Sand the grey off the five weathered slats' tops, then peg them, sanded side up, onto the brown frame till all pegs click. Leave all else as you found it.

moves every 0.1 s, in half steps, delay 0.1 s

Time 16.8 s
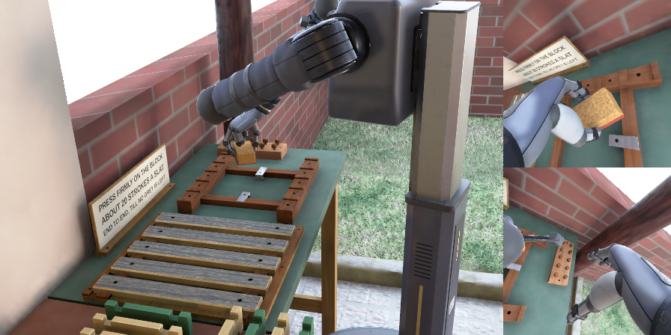C523 R526605671500600500416500555096t515488623i521606624m504606625r487607622l472604602e614580697 L485653636500600500599500517048t515486624i524423625m507423625r490457556l478458551e473597570

hold
L500500500
Lt506455484
hold
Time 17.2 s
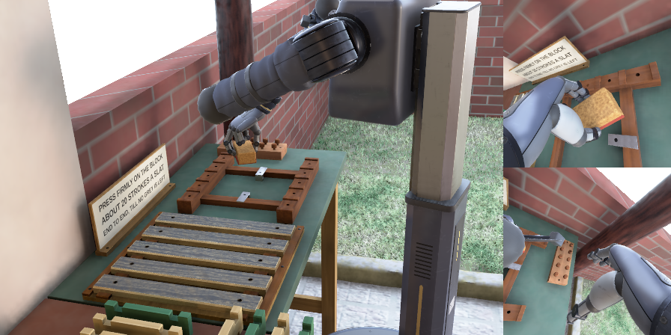C523 R526605672500600500417500555096t515488623i521606624m504606625r487607622l472604602e614579697 L485653637500600500599500517048t515486624i524423625m507423625r490457556l478458551e473597570

hold
L501496498
L500492497
L501492493
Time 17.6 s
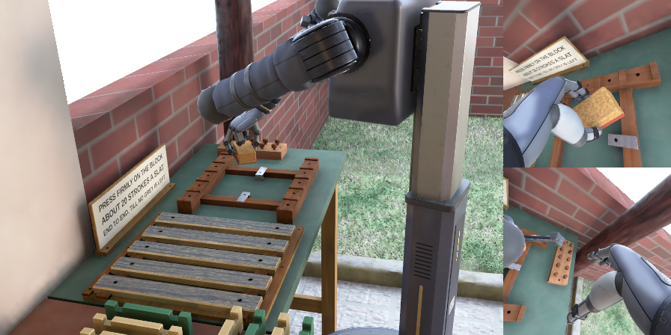C523 R526605672500600500417500555096t515488623i521606624m504606625r487607622l472604602e614579697 L485653637500600500599500517048t517485624i524422625m507423625r490457556l478458551e473597570

L502496489e491488498
L503498487e489484498
L502498486e490488496
L503498484e488488495
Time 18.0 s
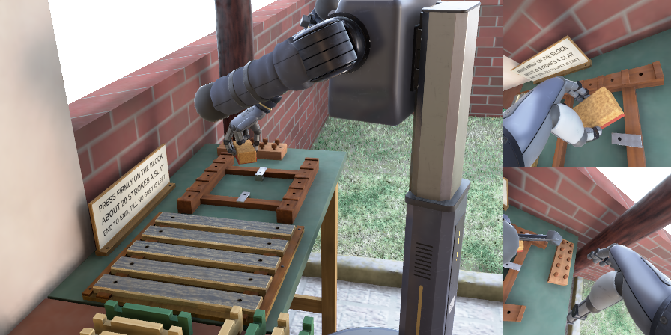C523 R526605671500600500417500555096t515488623i521606624m504606625r487607622l472604602e614579697 L485652635500600500599500517048t517485624i524422625m507423625r490457556l478458551e471595570

L505498483e488486495
L503500481t503456485e490488494
L504500480e489490491
L504500477500504500500e489494488
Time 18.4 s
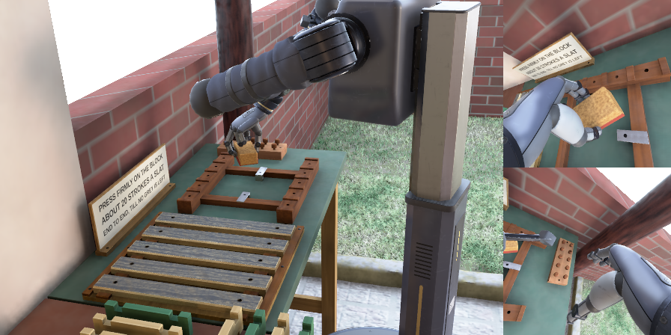C523 R526605672500600500417500555096t515488623i521606624m504606625r487607622l472604602e614580697 L486651631500600500599500517048t517485624i524422625m507423625r490457556l478458551e469593568

L504498477500508500500e488496484
L505500476498514499500e484496478
L504500474498522499500e481492476
L504500474500526500500e478486473
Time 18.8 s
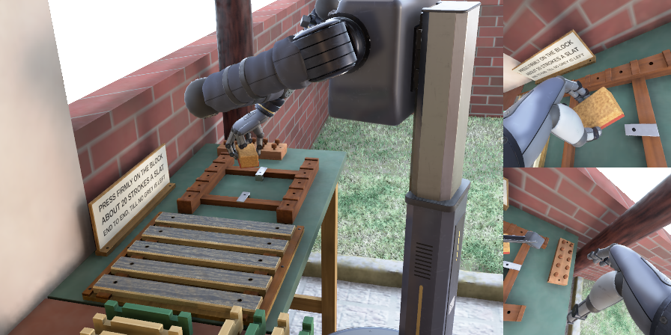C523 R526605671500600500417500555096t515488623i521606624m504606625r487607622l472604602e614579697 L487652626500600500599500511048t516485624i524422625m507423625r490457556l478458551e466592564

L505500473500528500500
L507500474500530500500
L505500476500532500500
L504500474500532500500
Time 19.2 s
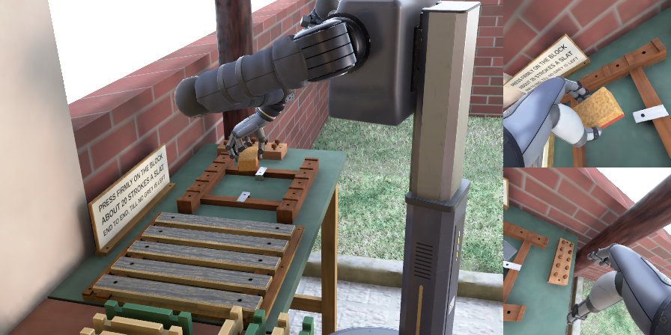C523 R526605671500600500417500555096t515488623i521606624m504606625r487607622l472604602e614580697 L488652620500600500599500489048t516485624i524422625m507423625r490457556l478458551e461589558

L505500473500532500500
L505498473500534500500
L505498473500536500500
L505500473500536500500
